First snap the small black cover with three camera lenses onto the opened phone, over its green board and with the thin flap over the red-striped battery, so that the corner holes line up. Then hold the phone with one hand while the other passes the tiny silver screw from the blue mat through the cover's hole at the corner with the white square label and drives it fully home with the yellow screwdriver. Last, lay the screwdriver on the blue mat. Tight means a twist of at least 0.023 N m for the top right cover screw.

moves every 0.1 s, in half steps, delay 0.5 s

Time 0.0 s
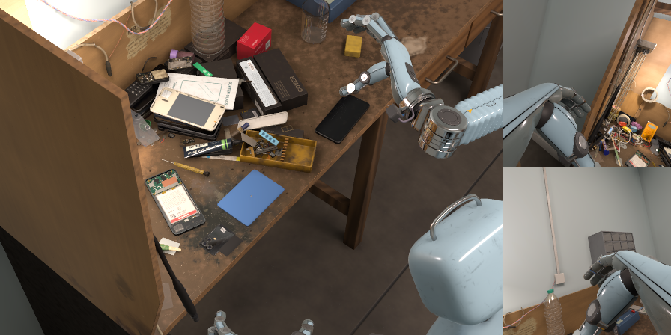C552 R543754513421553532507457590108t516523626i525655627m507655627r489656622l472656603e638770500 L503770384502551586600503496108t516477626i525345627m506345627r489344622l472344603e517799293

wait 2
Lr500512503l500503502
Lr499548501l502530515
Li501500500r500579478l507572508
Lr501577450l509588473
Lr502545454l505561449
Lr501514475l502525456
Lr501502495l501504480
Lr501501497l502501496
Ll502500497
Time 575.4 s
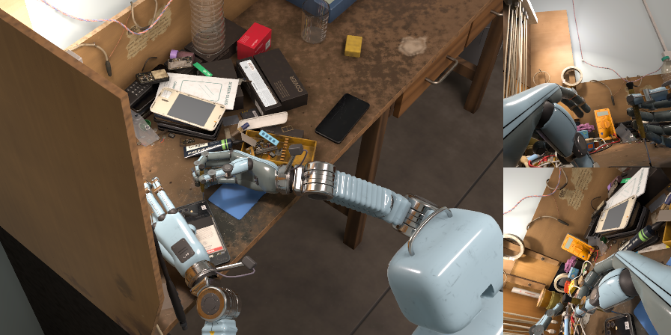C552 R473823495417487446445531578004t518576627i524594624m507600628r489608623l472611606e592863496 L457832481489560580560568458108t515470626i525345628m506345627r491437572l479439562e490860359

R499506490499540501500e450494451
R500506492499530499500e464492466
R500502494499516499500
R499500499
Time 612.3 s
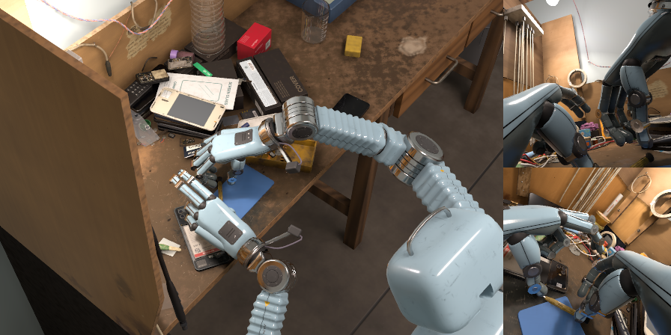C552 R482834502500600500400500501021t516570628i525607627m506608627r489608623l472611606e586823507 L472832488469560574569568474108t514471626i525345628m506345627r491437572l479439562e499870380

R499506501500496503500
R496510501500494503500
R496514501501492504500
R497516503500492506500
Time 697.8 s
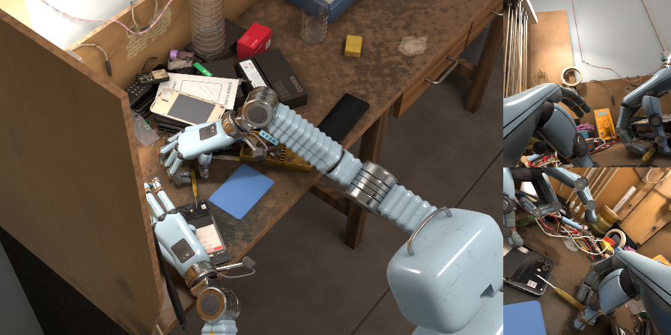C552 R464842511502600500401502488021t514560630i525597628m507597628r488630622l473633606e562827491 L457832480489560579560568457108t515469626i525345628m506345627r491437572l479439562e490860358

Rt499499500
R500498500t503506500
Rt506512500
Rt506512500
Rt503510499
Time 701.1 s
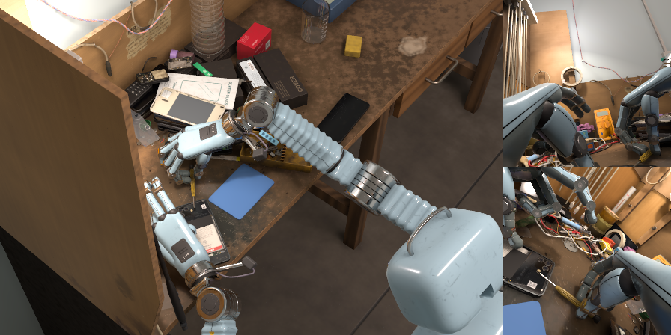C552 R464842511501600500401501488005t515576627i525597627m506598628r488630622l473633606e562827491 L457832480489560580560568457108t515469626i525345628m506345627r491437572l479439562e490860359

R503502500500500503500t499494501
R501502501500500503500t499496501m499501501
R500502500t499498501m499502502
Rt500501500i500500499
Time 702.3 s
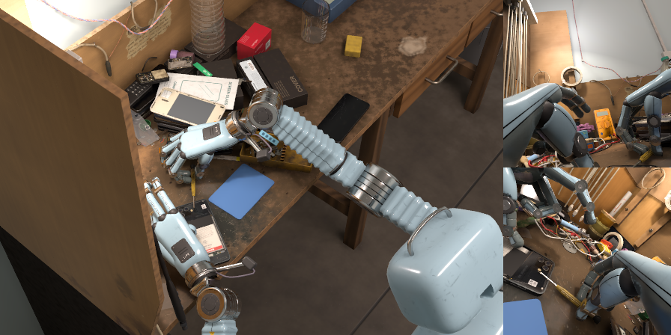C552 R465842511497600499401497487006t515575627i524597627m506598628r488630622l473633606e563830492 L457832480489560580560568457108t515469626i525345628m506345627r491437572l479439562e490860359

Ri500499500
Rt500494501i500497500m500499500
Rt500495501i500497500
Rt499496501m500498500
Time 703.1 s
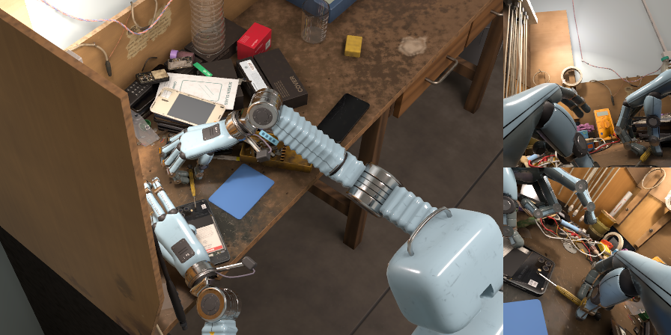C552 R465843511497600499401497487012t516573628i525601627m506601628r488630622l473633606e563830492 L457832480489560580560568457108t515469626i525345628m506345627r491437572l479439562e490860359

hold
hold
Rt500499500
Rt501499500
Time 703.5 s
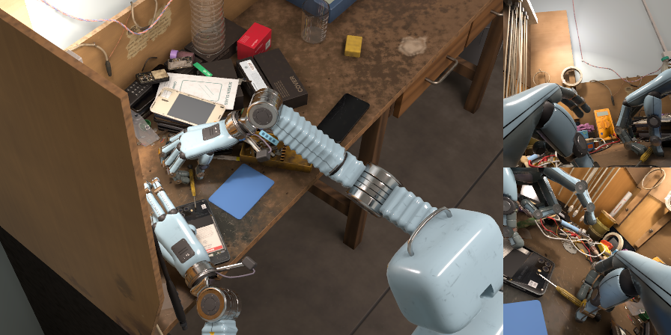C552 R465842511497600499401497487013t515571628i525600627m506600628r488630622l473633606e563830492 L457832480489559580560568458108t515469626i525345628m506345627r491437572l479439562e490860359

Rt502494501i500506500m500506499
Rt503494501
Rt503493501
Rt502494501m500502500
Rt499494500
Rt496494500
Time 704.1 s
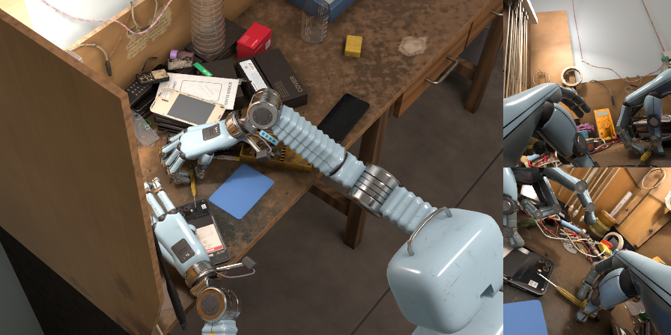C552 R465842511497600499401497487013t514570628i525600627m506599628r488630622l473633606e563830492 L457832480489560580560568457108t515469626i525345628m506345627r491437572l479439562e490860359

Rt493495500
Rt492496499
Rt493497499
Rt497498499
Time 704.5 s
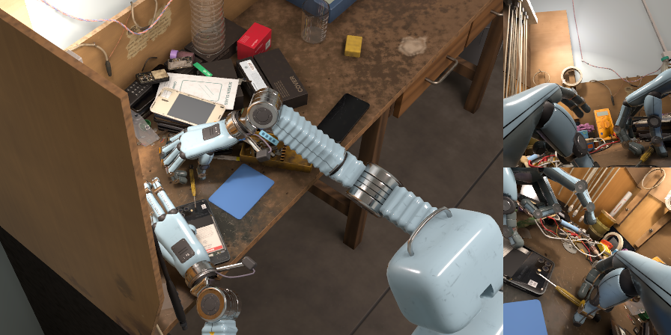C552 R465842511497600499401497487024t517565629i525606627m506605627r488630622l473633606e563830492 L457832480489560580560568457108t515469626i525345628m506345627r491437572l479439562e490860359

Rt502498500
Rt506496501
Rt506496501
Rt506496501
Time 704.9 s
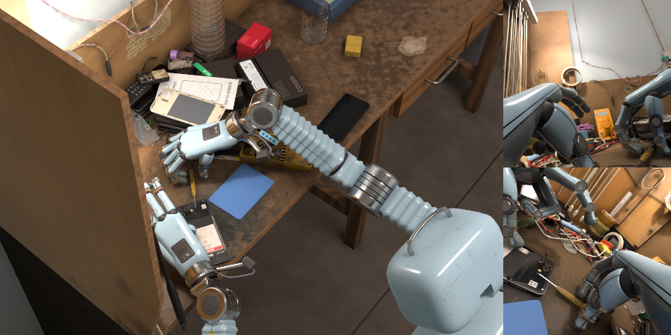C552 R465842511497600499401497487030t511559629i525606627m506605627r488630622l473633606e563830492 L457832480489560580560568457108t515469626i525345628m506345627r491437572l479439562e490860359

Rt506497501
R503502500
R503502500t502499500
R503500500500500497500t497500499
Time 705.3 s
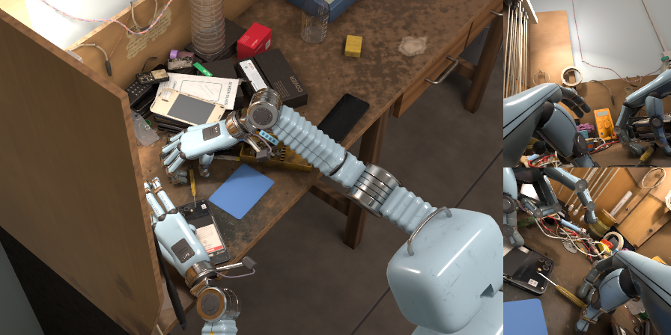C552 R465843511497600499401497487033t511556629i525606627m506605627r488630622l473633606e563830492 L457832480489560580560568457108t515469626i525345628m506345627r491437572l479439562e490860359

R503500500t493500499
R504500501500502497500t493499499
R504498501t493499499
Rt495498499
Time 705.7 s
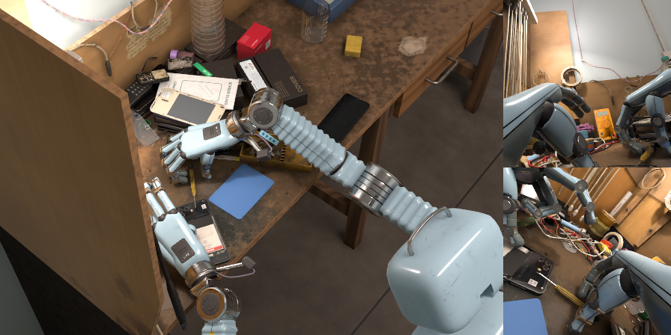C552 R465842511497600499401497487036t517553630i525606627m506605627r488630622l473633606e564830492 L457832480489560580560568457108t515469626i525345628m506345627r491437572l479439562e490860359

Rt500497500
R501502501t503498501
Rt504498501
hold
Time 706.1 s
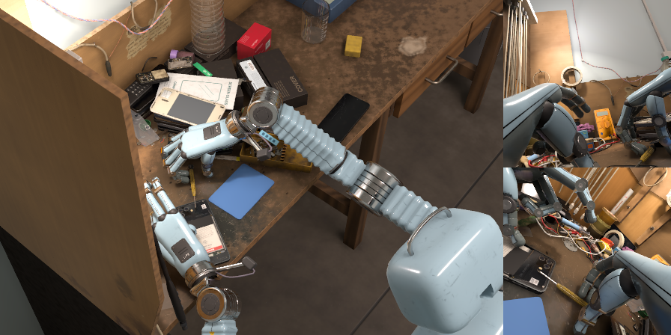C552 R466842511499600499401499488036t511553629i525606627m506605627r488630622l473633606e563829492 L457832480489560580560568457108t515469626i525345628m506345627r491437572l479439562e490860359

Rt503498500
R500502500t503497500
Rt504496500
Rt502497500
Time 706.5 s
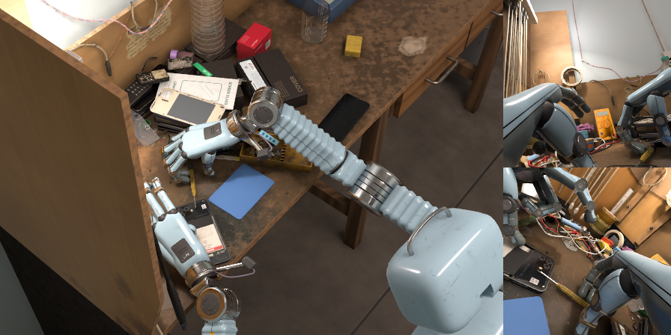C552 R466843511499600499401499488039t510551629i525606627m506605627r488630622l473633606e564830492 L457832480489560580560568457108t515469626i525345628m506345627r491437572l479439562e490860359

R501502499t500497500
Rt496497499
Rt494497499
Rt493498499
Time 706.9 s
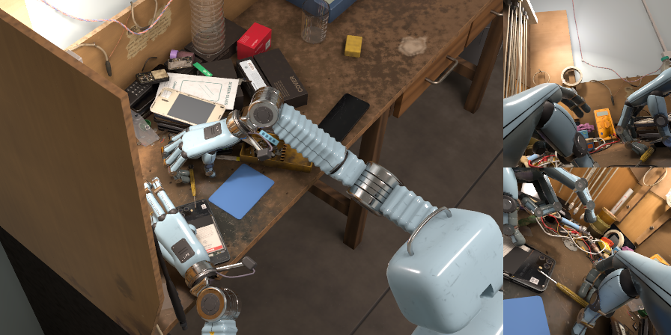C552 R466843511499600499401499488041t513548629i525606627m506605627r488630622l473633606e564830492 L457832480489560580560568457108t515469626i525345628m506345627r491437572l479439562e490860359

Rt494498499
Rt497498499
Rt502497500
Rt507496500
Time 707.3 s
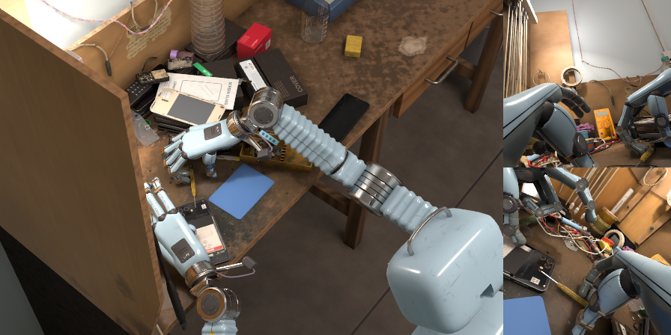C552 R466843511499600499401499488044t513545629i525606627m506605627r488630622l473633606e564830492 L457832480489560580560568457108t515469626i525345628m506345627r491437572l479439562e490860359

Rt507496500
Rt507496500
Rt505496500
Rt501497500
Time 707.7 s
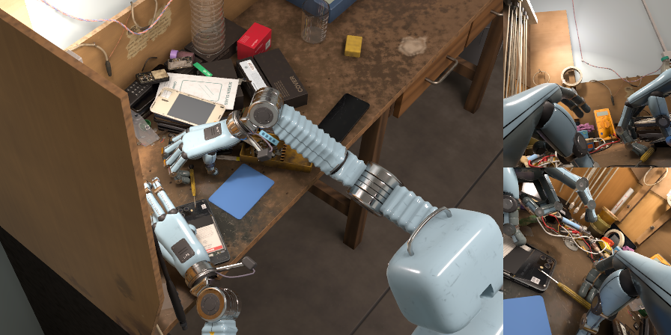C552 R466843511499600499401499488047t506543627i525606627m506605627r488630622l473633606e564830492 L457832480489560580560568457108t515469626i525345628m506345627r491437572l479439562e490860359

R500498500t496498499
R500496500t492498499
R500496500t493498499
Rt497499499
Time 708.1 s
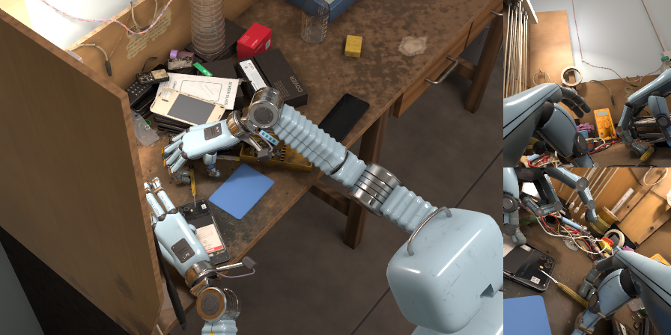C552 R466843511499600499401499488051t514538628i525606627m506605627r488630622l473633606e564830492 L457832481489560580560568457108t515469626i525345628m506345627r491437572l479439562e490860359

R500498500t501499500
hold
hold
hold
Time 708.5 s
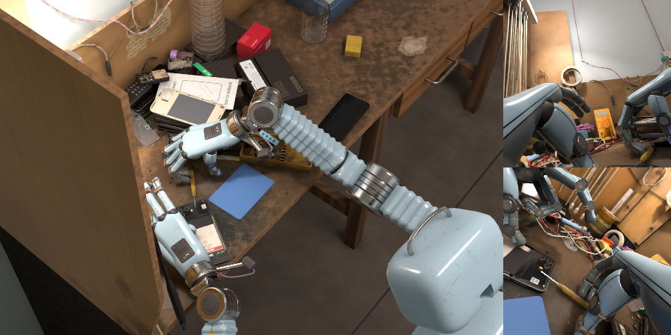C552 R466842511499600499401499488054t510535627i525606627m506605627r488630622l473633606e564830492 L457832481489560580560568457108t515469626i525345628m506345627r491437572l479439562e490860359

Rt505508501
Rt503507500
Rt501517502
Rt500517502
Rt500517501
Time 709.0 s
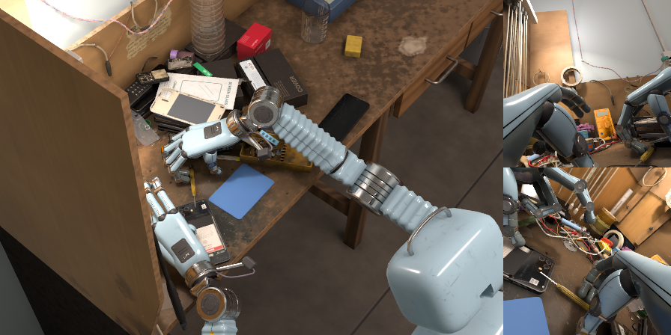C552 R466842511499600499401499488055t510534627i525606627m506605627r488630622l473633606e564829492 L457832481489560580560568457108t515469626i525345628m506345627r491437572l479439562e490860359

Rt502517500
Rt502514499
hold
Rt501506499
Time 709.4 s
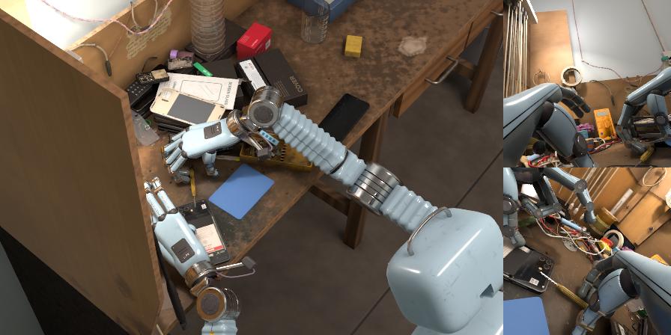C552 R466842511499600499401499488044t512546628i525606627m506605627r488630622l473633606e564829492 L457832481489560580560568457108t515469626i525345628m506345627r491437572l479439562e490860359

hold
Rt500502500
hold
Rt500497501
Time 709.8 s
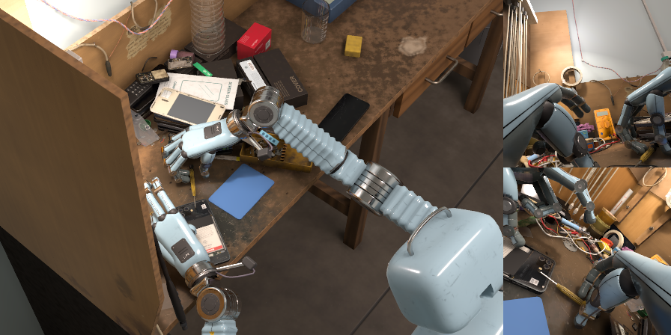C552 R466842511499600499401499488024t514565628i525606627m506605627r488630622l473633606e564829492 L457832481489560580560568457108t515469626i525345628m506345627r491437572l479439562e490860359

Rt500501500
hold
hold
hold
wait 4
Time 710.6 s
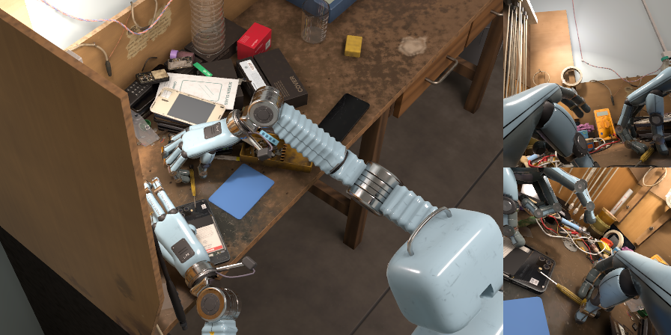C552 R466842511499600499401499488019t515571628i525606627m506605627r488630622l473633606e564829492 L457832481489560580560568457108t515469626i525345628m506345627r491437572l479439562e490860359

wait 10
Rt501505499
hold
hold
Rt500502500
hold
Rt500501500
Rt500503499
hold
Rt500502499
Rt500499500
